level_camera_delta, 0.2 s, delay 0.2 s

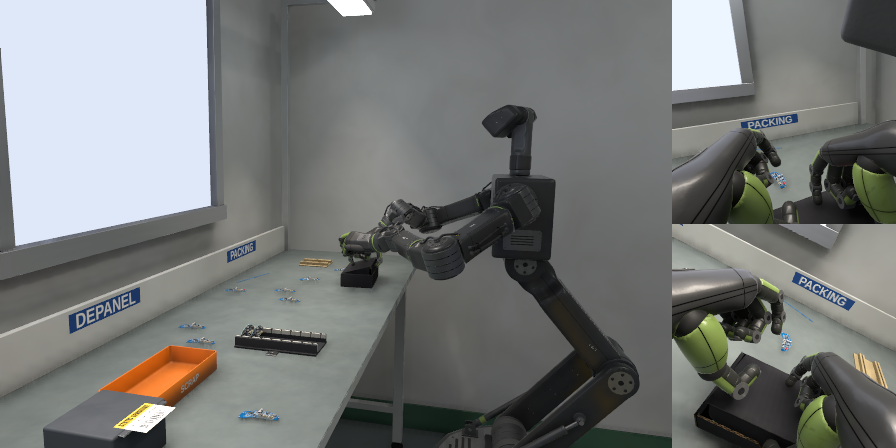R 100 386 1750, -10 97 -24, -97 -5 22, 43, tips 14 7 118, 15 86 119, 7 44 74, -10 41 66, -22 39 60. L 58 342 1714, -22 70 68, 87 46 -20, 27, tips 16 -18 107, 16 -76 108, 7 -44 74, -10 -40 66, -22 -40 59. Base. Camera 444, 0 14 99, 100 -1 0

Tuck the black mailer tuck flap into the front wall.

R501509500502500508497t499503499i500498500m500500500r500500500l500500500 L500512502500500500500t500500500i501500500m500500499r500500500l500500499 B500500500
